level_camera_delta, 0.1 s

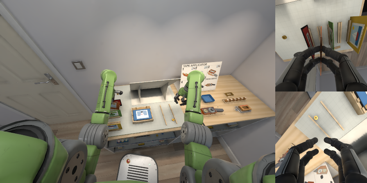R 332 607 393, 0 100 0, -82 0 57, 15, tips 18 -16 147, 18 15 146, -18 15 146, -18 -15 146. L -214 602 393, -18 98 -4, -7 -5 -100, 0, tips 19 5 146, 18 -6 146, -18 -6 146, -18 6 145. Base. Head 7 51. Camera 782, 0 77 63, 100 0 0

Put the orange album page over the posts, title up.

R500500500500500500501t500500500i500500500m500501500r500500500 L505480497500519519500t500479488i500529481m500530481r500472482 B500500500
